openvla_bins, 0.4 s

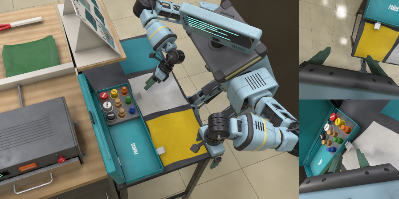R -11 -73 1472, -63 61 48, 14 -52 84, 43. L 218 205 1140, -5 56 83, -35 -79 51, 110. Base. Camera 1278, 5 -56 -83

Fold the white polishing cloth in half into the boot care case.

132 109 141 117 179 135 110 128 128 128 128 128 128 255 128 128 128
